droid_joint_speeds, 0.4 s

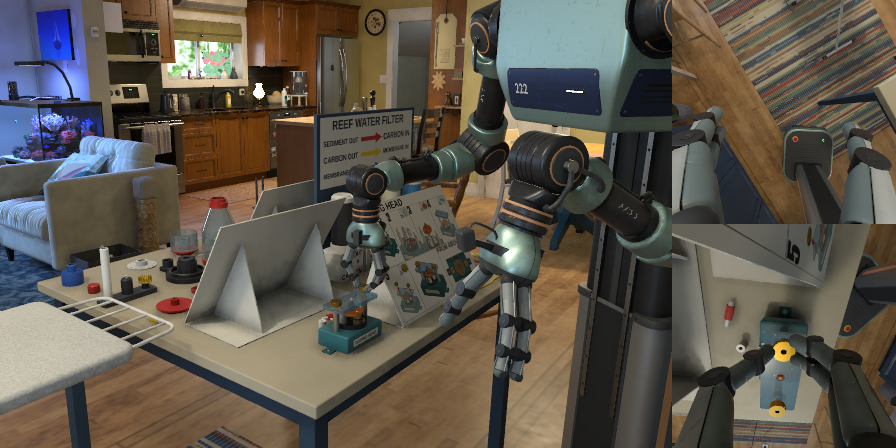R joints -23 32 111 29 -85 -121, 290 -354 920, 0 0 -100, -67 74 0, 15, tips 0 -19 145, 12 13 146, -12 14 146. L joints -17 -1 136 -1 -100 90, 368 243 1062, 34 0 -94, 0 -100 0, 126, tips 0 75 145, 12 -74 147, -12 -74 147. Torso joints 916. Base. Camera 748 845 1386, -30 -92 -25, -95 31 1

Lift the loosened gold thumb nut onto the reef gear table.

[0.00, 0.02, 0.03, 0.01, -0.01, -1.80, 1.00, 0.000, 0.000, 0.000, 0.000, 0.000, 0.000, 0.000, 0.000, 0.000, 0.00, 0.00, 0.00, 0.00, 0.00, 0.00, 0.00, 0.000, 0.000, 0.000, 0.000, 0.000, 0.000, 0.000, 0.000, 0.000, 0.000, 0.000, 0.000, 0.000]
